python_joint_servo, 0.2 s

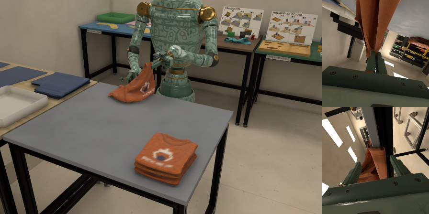R joints 27 11 -42 74 -86 -27 32, 629 -72 0, 97 26 1, 0 1 -100, 77. L joints 43 21 -38 98 7 -46 -120, 681 114 168, 95 -26 -17, 24 96 -13, 4. Torso joints 281. Base. Camera 2030 778 686, -81 -36 -45, -42 91 3
right.servo_j([0.478, 0.197, -0.737, 1.299, -1.501, -0.465, 0.553])
right.gripper.move(0.077)
left.servo_j([0.751, 0.371, -0.665, 1.714, 0.120, -0.811, -2.090])
left.gripper.move(0.004)
torso.move(0.281)
base.move(0.000, 0.000, 0.000)

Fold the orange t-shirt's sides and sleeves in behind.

right.servo_j([0.519, 0.188, -0.752, 1.247, -1.523, -0.456, 0.599])
right.gripper.move(0.080)
left.servo_j([0.750, 0.371, -0.664, 1.714, 0.120, -0.810, -2.089])
left.gripper.move(0.000)
